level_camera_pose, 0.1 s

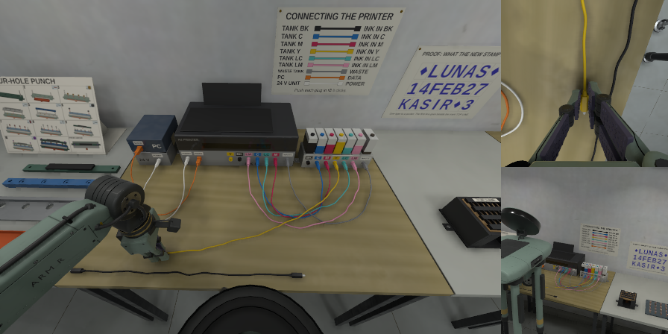R -243 544 220, 0 100 0, 15 0 -99, 11. Base. Head 0 45. Camera 570, 0 71 71, 100 0 0
R439636305500600500515500401011 B500500500 E500500

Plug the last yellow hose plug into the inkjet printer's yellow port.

R442626310500600500500500400000
